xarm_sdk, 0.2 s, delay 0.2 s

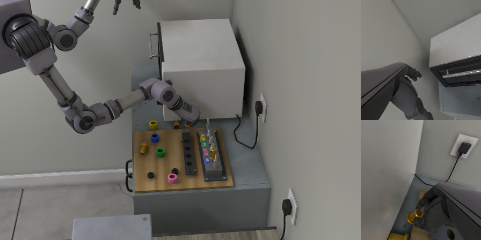R 585 -329 50, 17 33 -93, 77 -64 -8, 7, tips 15 30 125, 22 61 126, 5 44 71, -11 40 64, -27 37 57. L 616 192 328, 0 0 -100, -100 0 0, 96, tips 15 12 123, 26 -105 124, 5 -106 125, -16 -106 122, -40 -102 103. Base. Camera -442 -1766 1354, 45 66 -59, 82 -57 0
right.set_servo_cartesian([585.2, -329.3, 49.5, -174.9, -21.5, 48.5])
right.set_gripper_position(63)
right.move_thumb(14.5, 30.3, 124.6)
right.move_index(21.7, 61.1, 126.0)
right.move_middle(5.0, 43.8, 71.1)
right.move_ring(-11.3, 40.0, 63.9)
right.move_little(-27.1, 37.5, 57.4)
left.set_servo_cartesian([616.5, 191.9, 327.5, -180.0, 0.0, -90.0])
left.set_gripper_position(850)
left.move_thumb(15.0, 12.0, 123.1)
left.move_index(25.9, -105.4, 124.4)
left.move_middle(5.0, -106.2, 125.3)
left.move_ring(-16.1, -106.3, 121.7)
left.move_little(-39.7, -102.0, 103.2)
base.move(0.0, 0.0, 0.0)

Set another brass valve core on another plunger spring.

right.set_servo_cartesian([584.1, -336.0, 66.5, -174.9, -21.0, 49.0])
right.set_gripper_position(0)
right.move_thumb(15.5, 37.3, 122.6)
right.move_index(21.7, 54.1, 124.0)
right.move_middle(5.0, 43.8, 69.9)
right.move_ring(-11.3, 41.0, 61.9)
right.move_little(-27.0, 38.5, 55.4)
base.move(-0.1, 0.0, 0.0)
